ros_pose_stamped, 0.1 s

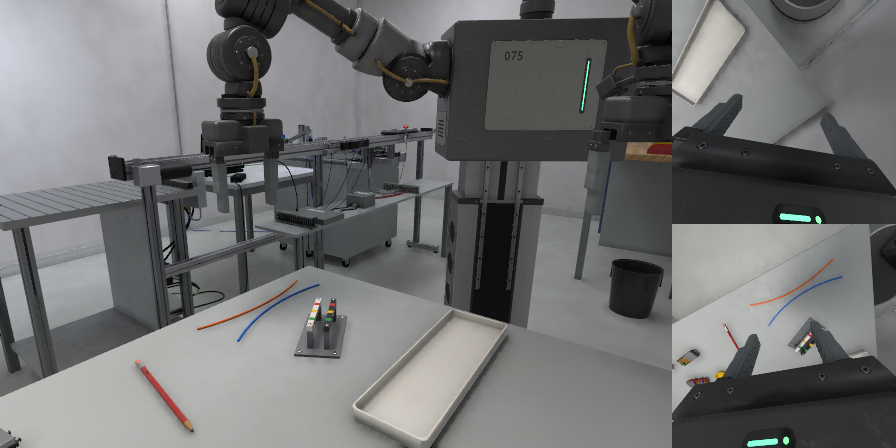R 402 -524 995, 0 0 -100, -70 72 0, 71. L 527 -15 1022, 0 0 -100, 0 100 0, 110. Camera 1042 -341 1135, -96 -7 -26, -7 100 0
right_pose: {position: {x: 0.4024, y: -0.5236, z: 0.9948}, orientation: {x: 0.376, y: -0.927, z: -0.002, w: 0.002}}
right_gripper: {position: 0.0711}
left_pose: {position: {x: 0.5269, y: -0.0153, z: 1.0223}, orientation: {x: 0.000, y: -1.000, z: 0.000, w: 0.000}}
left_gripper: {position: 0.1100}

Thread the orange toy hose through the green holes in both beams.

right_pose: {position: {x: 0.4031, y: -0.5307, z: 0.9536}, orientation: {x: 0.582, y: -0.813, z: -0.002, w: 0.002}}
right_gripper: {position: 0.0534}
left_pose: {position: {x: 0.5271, y: -0.0148, z: 1.0222}, orientation: {x: 0.001, y: -1.000, z: 0.000, w: 0.000}}
